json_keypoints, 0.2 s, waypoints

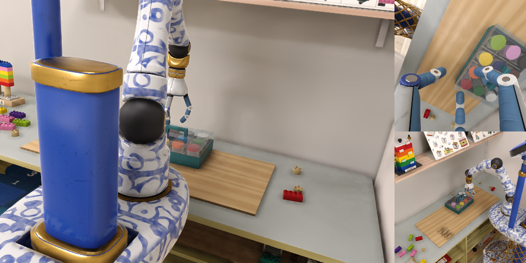R 469 108 199, -6 1 -100, 100 7 -6, 59, tips 0 -38 146, 32 19 146, -32 18 146. Base. Camera -629 -380 625, 88 31 -36, 37 -93 10
{"arm": {"points": [475.8, 106.7, 318.8, 429.1, 104.7, 201.4, 508.2, 110.6, 196.7], "thumb": [0.0, -38.3, 146.1], "index": [32.5, 19.1, 146.3], "middle": [-32.3, 18.5, 146.3]}, "base": [0.0, 0.0, 0.000]}

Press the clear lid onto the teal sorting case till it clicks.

{"arm": {"points": [445.3, 99.4, 326.5, 397.3, 96.9, 209.6, 476.5, 102.8, 204.0], "index": [31.8, 18.7, 146.0], "middle": [-32.7, 18.6, 146.3]}}
